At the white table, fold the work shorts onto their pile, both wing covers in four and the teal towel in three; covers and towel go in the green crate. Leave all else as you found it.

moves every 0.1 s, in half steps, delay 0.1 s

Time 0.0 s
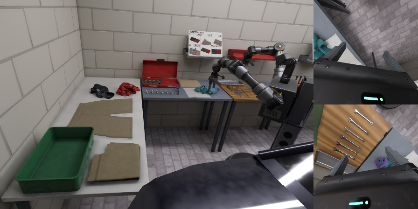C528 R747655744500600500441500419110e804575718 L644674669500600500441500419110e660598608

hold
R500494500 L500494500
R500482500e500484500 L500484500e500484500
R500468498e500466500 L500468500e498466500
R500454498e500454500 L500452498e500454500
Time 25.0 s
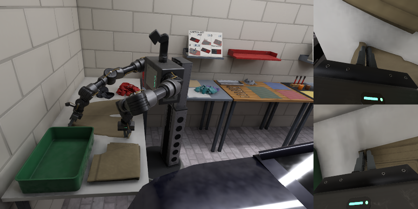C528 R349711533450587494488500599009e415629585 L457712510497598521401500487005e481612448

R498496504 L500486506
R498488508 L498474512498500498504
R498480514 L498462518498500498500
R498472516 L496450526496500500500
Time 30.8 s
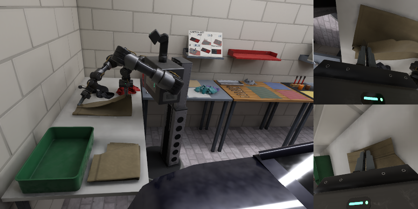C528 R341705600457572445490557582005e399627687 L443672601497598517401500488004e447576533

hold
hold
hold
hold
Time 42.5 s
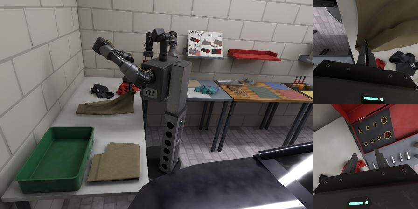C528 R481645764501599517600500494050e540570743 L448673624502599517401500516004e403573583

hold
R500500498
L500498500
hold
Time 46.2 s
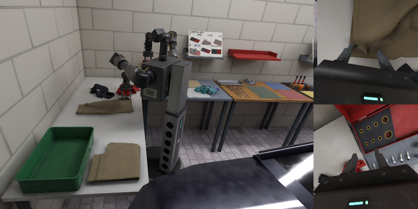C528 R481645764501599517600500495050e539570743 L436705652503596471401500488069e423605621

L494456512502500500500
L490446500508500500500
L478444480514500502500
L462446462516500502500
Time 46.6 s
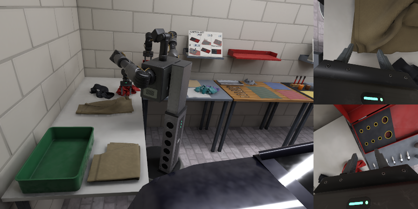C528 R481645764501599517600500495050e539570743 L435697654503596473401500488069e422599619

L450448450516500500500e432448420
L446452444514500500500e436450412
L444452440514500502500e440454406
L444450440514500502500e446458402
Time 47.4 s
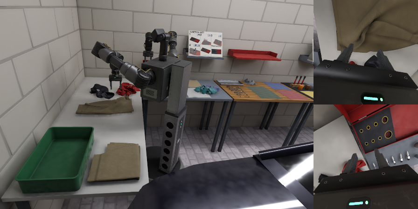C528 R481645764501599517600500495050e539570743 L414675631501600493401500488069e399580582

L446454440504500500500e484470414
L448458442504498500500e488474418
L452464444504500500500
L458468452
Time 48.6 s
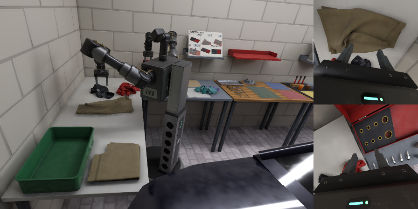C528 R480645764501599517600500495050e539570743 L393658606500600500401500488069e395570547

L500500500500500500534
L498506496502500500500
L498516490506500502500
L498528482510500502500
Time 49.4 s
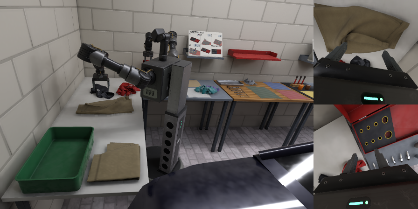C528 R481645764501599517600500495050e539570743 L391666602498599510401500488103e392577536

L488582476530500502500
L486586480532500502500
L484586486532500504500
L484584494530500504500
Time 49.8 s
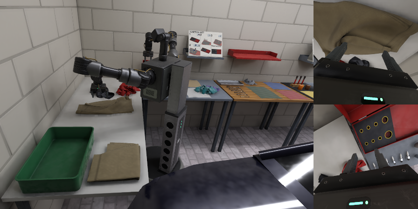C528 R481645764501599517600500495050e539570743 L389683597497595531401500488103e390595518

L484582500530500504500e512584440
Re500500500 L482574504526500502500e512570458
L484560508520500502500
L488546510516500502500
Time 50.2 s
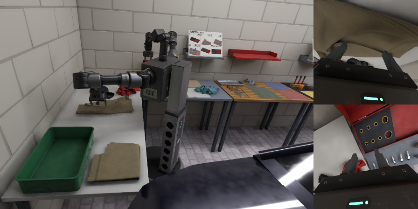C528 R481645764501599517600500495050e539570743 L386700596494587549401500488103e392612506

L490534510512500502500
L494522510
L496512512
L498506518502500500500
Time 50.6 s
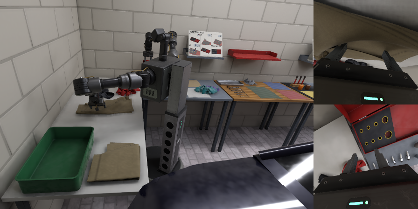C528 R481645764501599517600500495050e539570743 L383708598493582556401500488103e393619505

L498504526
L498504530
L498502530
L498502530
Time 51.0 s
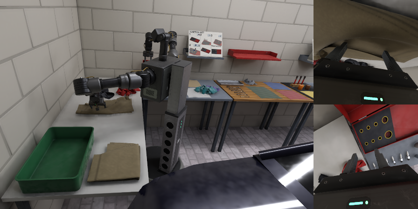C528 R481645764501599517600500495050e539570743 L383710603493582557401500488103e391621509

L496500530
L496500530
L496498530
L498500528e492498528
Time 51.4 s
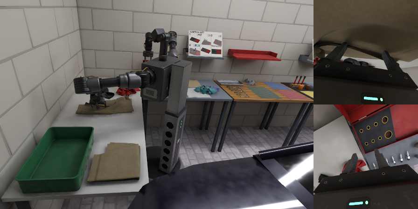C528 R481645764501599517600500495050e539570743 L382710609494582557401500488103e389622515

L498500520e494496522
L500500512e496496512
hold
hold
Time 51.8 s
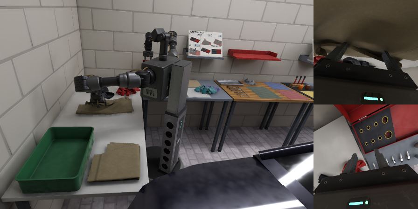C528 R481645764501599517600500495050e539570743 L381710614493582557401500488103e387621520

hold
L500500500
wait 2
L498500508
L496498516
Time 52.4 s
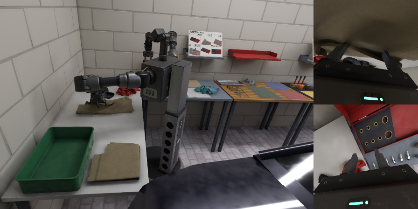C528 R481645764501599517600500495050e539570743 L381710614493582557401500488103e387621520

L496498524
L494498532
L490496540
L488494548
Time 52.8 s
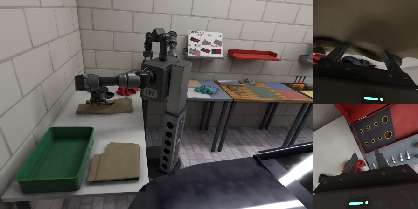C528 R481645764501599517600500495050e539570743 L380709620494582557401500488103e386621525

L486494554
L484494560
L482492560494498500500
L482490556486498500500e496474588
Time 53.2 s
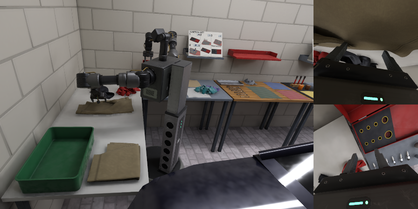C528 R481645764501599517600500495050e539570743 L377708632494582557401501488103e385621535

L484482546478500500500
L484472530472500498500
L486452512470500498500
L488442498472500498500
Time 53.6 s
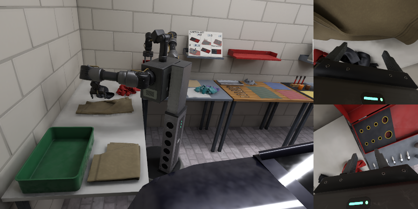C528 R480645764501599517600500495050e539571742 L373704640495591542401500488103e384614553

L488438492474500498500
L488438492476500498500
L488438488482500498500
L488438482488500498500e510448510
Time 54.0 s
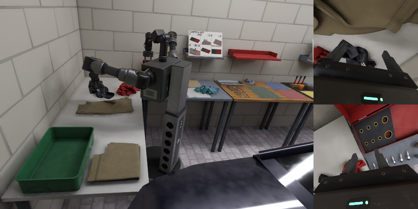C528 R481645764501599517600500495050e539571742 L370690638497597525401500488103e387602564

L490442474490500498500e508450500
L490442466490500500500e508452492
L490450460490500500500e508460484
L492452458492500500500
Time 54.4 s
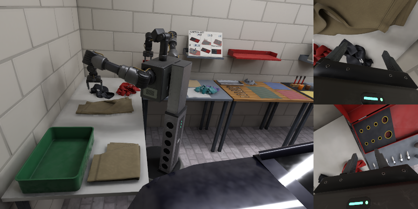C528 R481645764501599517600500495050e539570743 L368678632497598518401500488103e389592564

L494454454492500498500
L494456450492500498500
L494462450492500498500
L496468454494500500500
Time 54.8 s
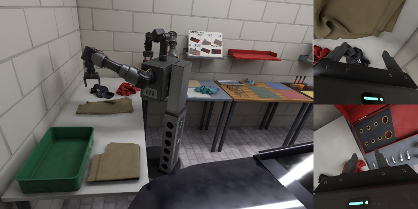C528 R481645764501599517600500495050e539570743 L367669622498599513401500488103e390584559

L496476462494500500500
L498480468
L498486474496500498500
L500490482
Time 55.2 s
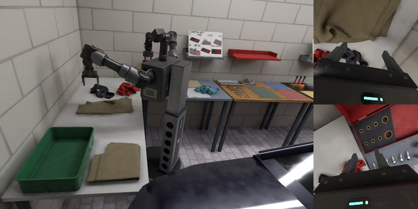C528 R481645764501599517600500495050e539570743 L367663615499600510401500488103e391580553

L500494492
L500498496
hold
hold
L496510504500500500494
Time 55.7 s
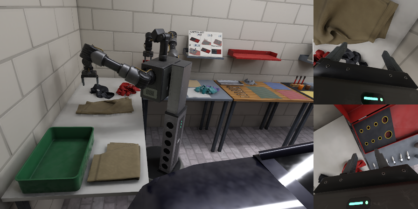C528 R481645764501599517600500495050e539570743 L366662613499600509401500488103e391579551

L494520506
L490532510500502500500
L486542514500504502494e494522520
L482556518502506500494e492530524
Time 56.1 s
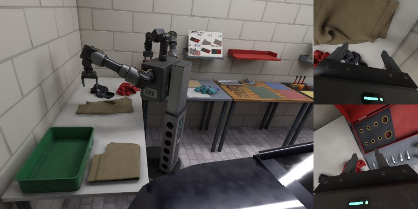C528 R481645764501599517600500495050e539570743 L365666614499600509401500488097e391582553

L480564518502506500494
L478570518502506500494
L478576520502506502494
L478576520502504502494
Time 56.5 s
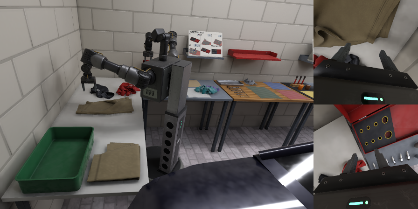C528 R481645764501599517600500495050e539570743 L361680618500600510400501493085e389590559

L480576520500504500494
L480574518500504500494
L482570518502502502494
L484560512502500502494
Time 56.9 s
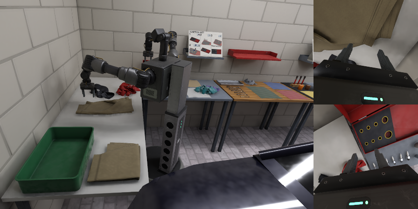C528 R481645764501599517600500495050e539570743 L356696622500600510400501496073e388602567

L488550510500500500494
L490536508500500500494
L494526506500500502494
L498516502500500502494
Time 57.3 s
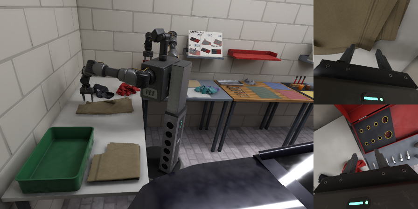C528 R480645764501599517600500495050e539570743 L354707624500599510400501496061e388611572

L500510500500500500494
L500510500502500500494
L500512500500500500494
L500512500500500500497
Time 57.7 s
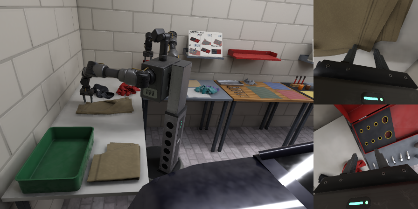C528 R481645764501599517600500495050e539570743 L353710625500599511400500496049e388613573

L500508500
L500504498
hold
hold
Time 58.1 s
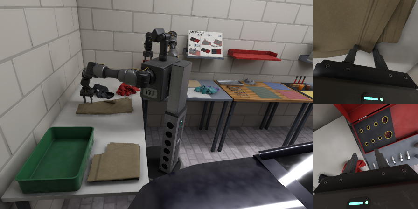C528 R481645764501599517600500495050e539570743 L353712625500599510400500496046e388615573

hold
L500502500500500500497
hold
hold
L500502500500500500497
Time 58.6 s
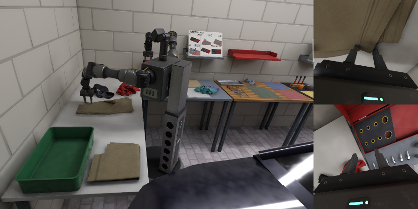C528 R481645764501599517600500495050e539570743 L353712625500599511400500496043e388615573

hold
L498500500500500500497
hold
L498502500500500502497
